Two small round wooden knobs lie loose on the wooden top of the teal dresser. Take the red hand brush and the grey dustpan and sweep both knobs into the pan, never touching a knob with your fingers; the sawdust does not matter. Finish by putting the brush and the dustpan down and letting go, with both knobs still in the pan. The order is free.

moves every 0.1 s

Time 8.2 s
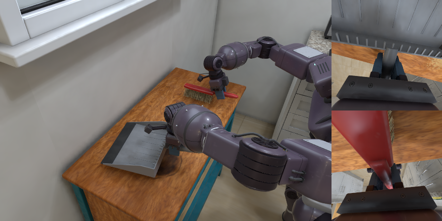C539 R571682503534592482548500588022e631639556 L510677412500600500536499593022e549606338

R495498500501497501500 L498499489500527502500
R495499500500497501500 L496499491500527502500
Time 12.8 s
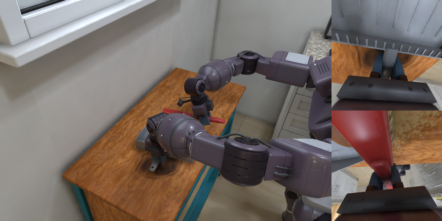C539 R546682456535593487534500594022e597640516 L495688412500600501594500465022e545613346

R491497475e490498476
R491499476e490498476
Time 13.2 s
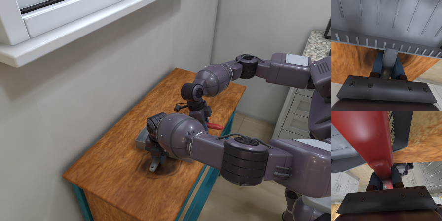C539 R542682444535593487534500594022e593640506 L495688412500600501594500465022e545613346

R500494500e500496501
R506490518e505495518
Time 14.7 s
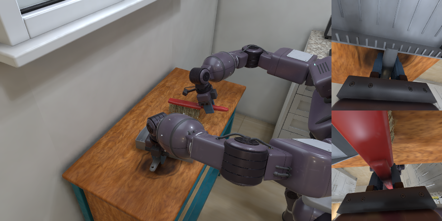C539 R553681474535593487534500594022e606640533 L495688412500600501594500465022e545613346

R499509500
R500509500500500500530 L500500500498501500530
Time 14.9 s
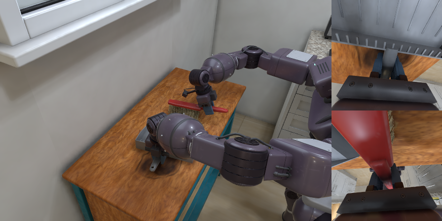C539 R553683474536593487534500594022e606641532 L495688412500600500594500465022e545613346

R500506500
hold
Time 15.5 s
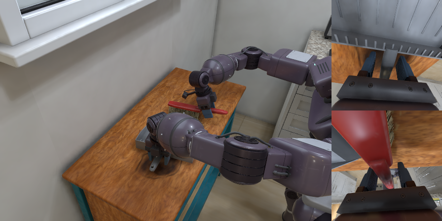C539 R553684474535593487534500594052e606642532 L495688412500600499593499464052e544613347

R496489501 L500488500
R493477502 L501475500
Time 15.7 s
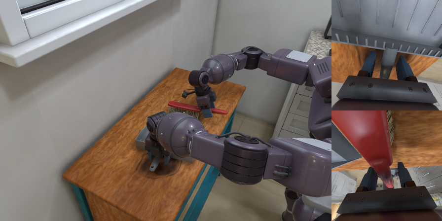C539 R552683474536593487534500594052e606641532 L495686412500600499593499464052e545612347

R495463501e497472496 L506461500
R502455498500500500540e500462498 L514454500501500500540
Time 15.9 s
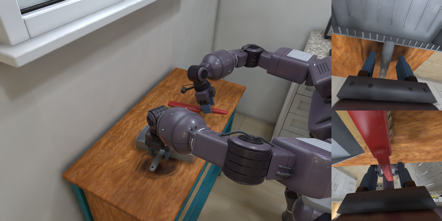C539 R551676474536593487534500594052e605636531 L496678412500600499593500464052e546610345

R514454492500500500540e505466503 L524454499500500500540
R525460488500500500540 L531459498500500500540
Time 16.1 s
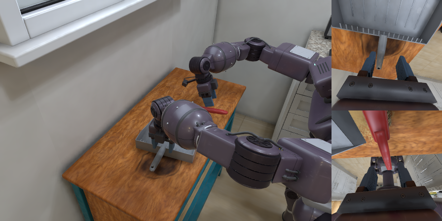C539 R553665473535593487534500594052e606628532 L501668411500600499593500464052e548607340

R525470488500500499540 L528469499500500500540
R518478492500500499540 L521478499500500499534
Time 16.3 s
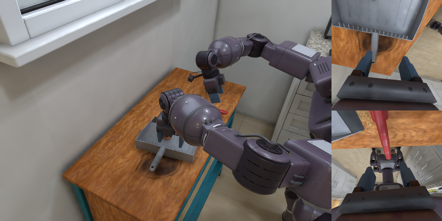C539 R559659470536593487534500594069e608625533 L507661411499600499593501464075e550606336

R509488495 L511489499
R503496499500500500500
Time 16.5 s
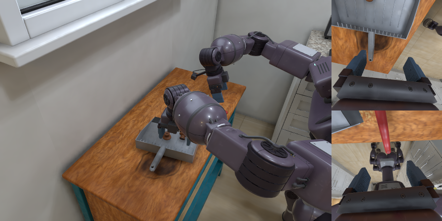C539 R561655469536592487534500594093e608623534 L510658411500600499593500464092e551605335

L500500500
hold
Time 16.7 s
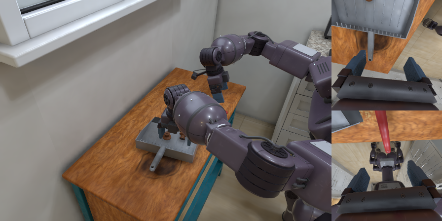C539 R561656469536592487534500594094e608624534 L510658410500600499593500464094e551605335

hold
hold
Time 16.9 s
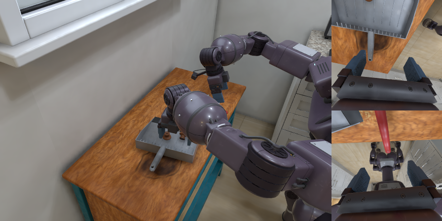C539 R561655469536592487534500594094e608623534 L510658410500600499593500464094e551605335

hold
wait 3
R499501500
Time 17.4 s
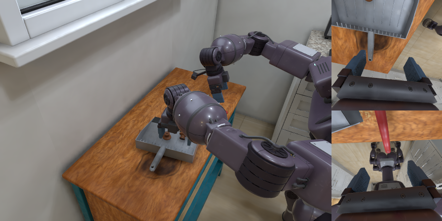C539 R561656469536592487534500594094e608623534 L510658410500600499593500464094e551605335

hold
hold
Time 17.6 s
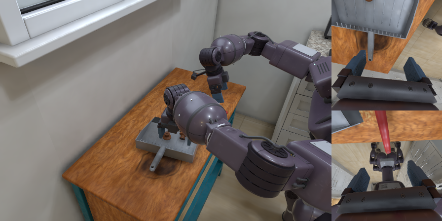C539 R561656469536592487534500594094e608624534 L510658411500600499593500464094e551605335

hold
hold
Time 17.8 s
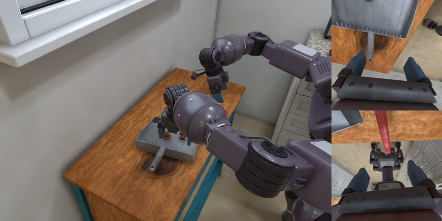C539 R561656469536592487534500594094e608624534 L510658411500600499593500464094e551605335

hold
hold
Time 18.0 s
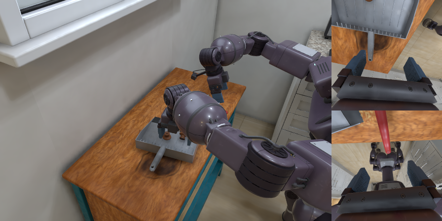C539 R561656469536592487534500594094e608624534 L510658411500600499593500464094e551605335

hold
hold
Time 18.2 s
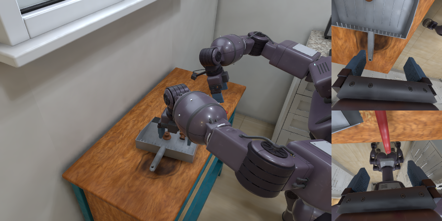C539 R561656469536592487534500594094e608624534 L510658411500600499593500464094e551605335

hold
hold
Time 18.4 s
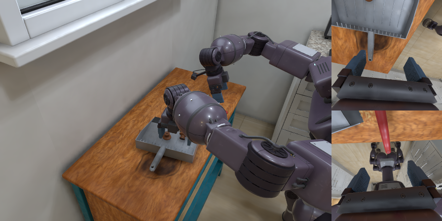C539 R561656469536592487534500594094e608624534 L510658411500600499593500464094e551605335

done
